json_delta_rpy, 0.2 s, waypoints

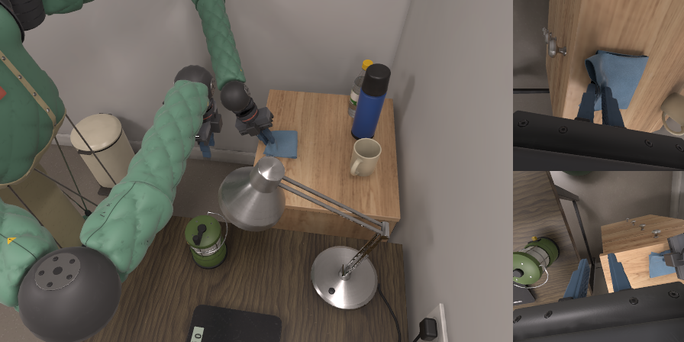R 599 48 973, 0 -1 -100, 0 100 -1, 30. L 725 253 786, 45 2 -89, 89 4 45, 12. Camera 863 -567 1736, -13 58 -80, 99 16 -5

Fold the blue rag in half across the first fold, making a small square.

{"right": {"position": {"x": -0.2, "y": -0.1, "z": 0.2}}, "left": {"position": {"x": 0.1, "y": -0.4, "z": 2.3}, "rotation": {"roll": 0.0, "pitch": 0.1, "yaw": -0.1}, "grip": 0.22}}
